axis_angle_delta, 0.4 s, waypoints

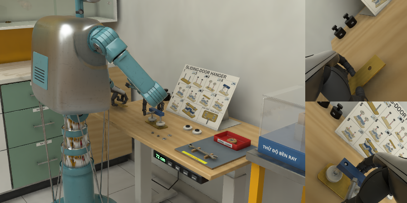R 398 -110 79, -1 -1 -100, 100 -8 0, 75, tips 15 4 125, 21 93 126, 5 94 126. L 406 231 18, 0 -1 -100, -100 1 0, 17, tips 17 -25 106, 17 -68 108, 6 -45 63. Base. Camera -743 -1645 749, 57 76 -31, 80 -60 0

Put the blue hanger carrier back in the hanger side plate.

right position: 0.2 0.2 -0.3; rotation: 0.02 -0.94 0.35 0.1; gripper: 6.1; thumb: 0.2 2.7 -0.2; index: -0.1 -1.6 0.1; middle: 0.0 -1.0 0.0
left position: 0.0 0.0 0.0; gripper: 0.2; thumb: 0.0 -0.6 -0.2; index: 0.1 0.8 -0.3; middle: 0.0 0.0 0.1
